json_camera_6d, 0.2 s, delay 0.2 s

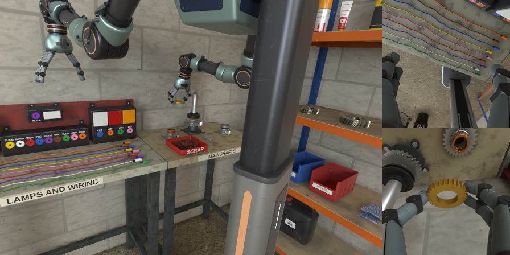R -70 -143 1271, -24 77 59, -88 8 -46, 49, tips 0 -33 145, 12 33 146, -12 34 146. L -470 -182 849, -6 95 30, 60 -20 77, 126, tips 0 75 145, 12 -74 147, -12 -74 147. Base. Camera 449, 6 -95 -30
{"right": {"position": [-0.070, -0.143, 1.271], "rotation": [0.404, 0.633, -0.661, -0.884, 0.083, -0.461], "gripper": 0.049, "thumb": [0.000, -0.033, 0.145], "index": [0.012, 0.033, 0.146], "middle": [-0.012, 0.034, 0.146]}, "left": {"position": [-0.470, -0.182, 0.849], "rotation": [-0.798, -0.226, 0.559, 0.600, -0.202, 0.774], "gripper": 0.126, "thumb": [0.000, 0.075, 0.145], "index": [0.012, -0.074, 0.147], "middle": [-0.012, -0.074, 0.147]}, "base": [0.000, 0.000, 0.000]}

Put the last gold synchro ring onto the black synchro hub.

{"right": {"position": [-0.030, -0.224, 1.284], "rotation": [0.348, 0.640, -0.686, -0.914, 0.067, -0.400], "gripper": 0.034, "thumb": [0.000, -0.006, 0.136], "index": [0.012, 0.012, 0.141], "middle": [-0.012, 0.011, 0.141]}, "left": {"position": [-0.470, -0.182, 0.849], "rotation": [-0.798, -0.226, 0.559, 0.600, -0.203, 0.774], "gripper": 0.126, "thumb": [0.000, 0.075, 0.145], "index": [0.012, -0.074, 0.147], "middle": [-0.012, -0.074, 0.147]}, "base": [0.000, 0.000, 0.000]}
